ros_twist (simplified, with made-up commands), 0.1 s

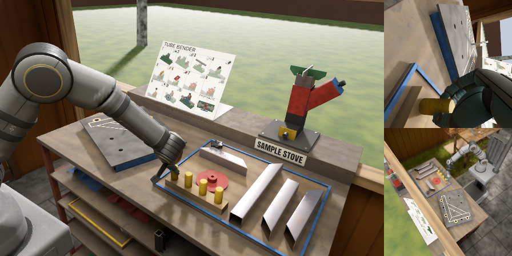R 505 -168 72, 43 -20 -88, 43 90 0, 18, tips 12 25 104, 18 56 105, 3 55 105. Base. Camera -63 -548 604, 76 43 -48, 51 -86 4

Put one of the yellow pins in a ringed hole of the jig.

twist: {linear: {x: 0.001, y: 0.000, z: 0.089}, angular: {x: 0.00, y: 0.00, z: 0.00}}
gripper: {position: 0.003}
thumb: {thumb_x: 0.000, thumb_y: 0.000, thumb_z: 0.000}
index: {index_x: 0.000, index_y: 0.000, index_z: 0.000}
middle: {middle_x: 0.000, middle_y: 0.000, middle_z: 0.000}
cmd_vel: {linear: {x: 0.000, y: 0.000}, angular: {z: 0.00}}
